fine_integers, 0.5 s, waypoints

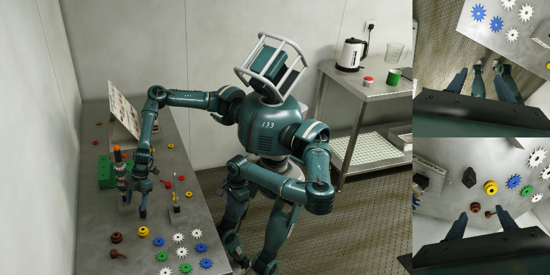R 578 -227 137, 35 10 -93, -27 96 0, 64. L 343 102 190, 0 0 -100, -25 -97 0, 60. Base. Camera 1082 717 1157, -57 -60 -56, -72 69 0
57821,-22654,13691,-3750,27515,743,6424,34284,10200,19011,31145,-3907,77,6008,0,0,0

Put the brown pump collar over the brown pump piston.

65571,-24339,6075,3759,26930,-887,6424,34277,10213,19008,31139,-3906,66,6008,-8,-7,0
